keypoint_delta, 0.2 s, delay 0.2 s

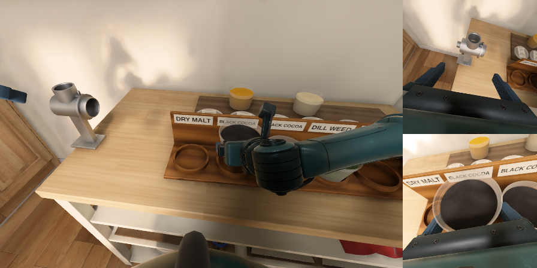R 101 326 325, -3 61 80, 100 0 5, 100. L -395 158 291, 8 71 70, 99 0 -10, 110. Base. Head -2 41. Camera 1249, 0 66 75, 100 0 0

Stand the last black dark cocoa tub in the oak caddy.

R499517507511500501490500499 L500500500 B500500500
